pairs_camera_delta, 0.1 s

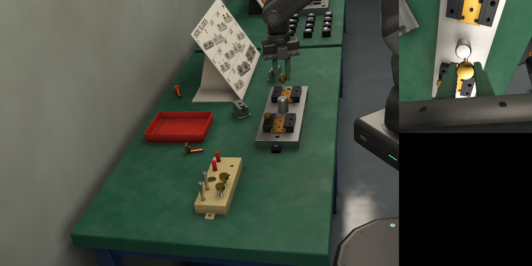R 260 -176 1556, 15 85 50, 99 -15 -5, 24. Base. Camera 830, -15 -85 -51

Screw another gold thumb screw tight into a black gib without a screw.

position x=+31 y=-22 z=+44 rotation rx=-3.0 ry=-20.4 rz=-12.4 grip=-23
